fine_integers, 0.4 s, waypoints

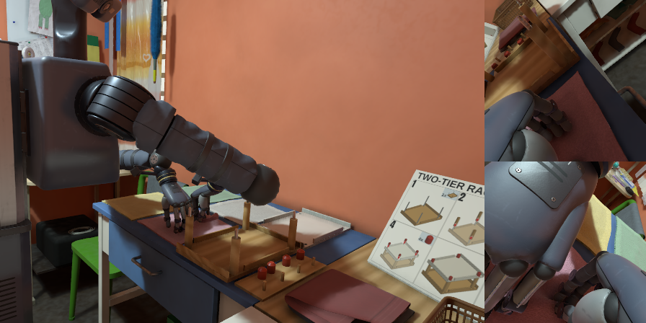R 463 16 17, 1 1 -100, 1 100 1, 0, tips 16 45 122, 22 57 126, 4 57 124, -12 52 122, -28 54 109. L 353 10 17, 1 -1 -100, 1 100 -1, 37, tips 15 -22 124, 21 -73 126, 4 -74 126, -12 -74 122, -28 -76 109. Base. Camera -247 -877 432, 70 69 -18, 71 -70 7
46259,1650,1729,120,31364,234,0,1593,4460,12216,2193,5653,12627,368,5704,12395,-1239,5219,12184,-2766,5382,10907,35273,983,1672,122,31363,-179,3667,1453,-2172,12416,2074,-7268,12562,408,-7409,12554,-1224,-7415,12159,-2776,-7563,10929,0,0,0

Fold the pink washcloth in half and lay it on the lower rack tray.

46173,1548,1342,101,31385,137,51,2098,7862,10231,1899,3062,11430,468,4804,11995,-1238,5029,12184,-2776,5205,10907,35311,1117,1258,122,31394,-93,3525,1572,-2127,12408,2140,-7203,12503,419,-7173,12453,-1221,-7421,12155,-2771,-7582,10928,-2,0,0
